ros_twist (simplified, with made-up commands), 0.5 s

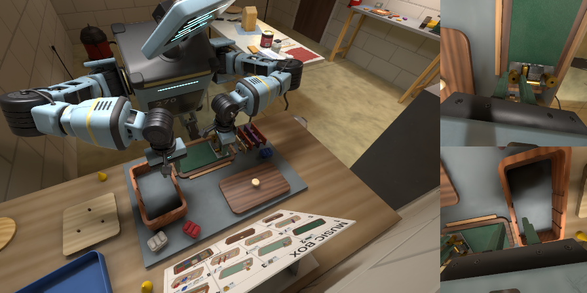R 488 -145 120, -2 0 -100, 3 -100 0, 36. L 438 75 71, 0 1 -100, -99 12 0, 24. Base. Camera 880 -180 681, -57 31 -76, 45 89 3

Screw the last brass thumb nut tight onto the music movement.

right_twist: {linear: {x: 0.000, y: 0.000, z: 0.000}, angular: {x: 0.00, y: 0.00, z: 0.00}}
right_gripper: {position: 0.036}
left_twist: {linear: {x: 0.001, y: -0.001, z: 0.000}, angular: {x: 0.01, y: 0.01, z: -2.08}}
left_gripper: {position: 0.000}
cmd_vel: {linear: {x: 0.000, y: 0.000}, angular: {z: 0.000}}
